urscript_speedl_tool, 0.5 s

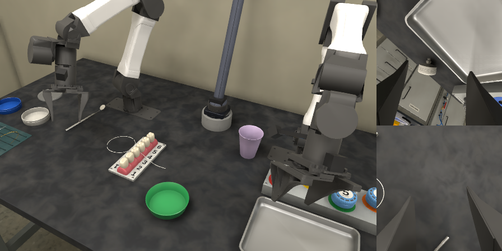R -331 477 700, -4 87 -50, -90 -24 -35, 67. L 213 466 412, -19 87 -45, 95 28 14, 75. Camera 590, 1 58 81, 100 -1 0

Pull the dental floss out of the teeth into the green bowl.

speedl(in_tool([0.036, -0.035, 0.008, 0.18, 0.08, -1.24]), a=5) # right
rq_move(51) # right
speedl(in_tool([0.000, 0.000, 0.000, 0.00, 0.00, 0.00]), a=5) # left
rq_move(0) # left
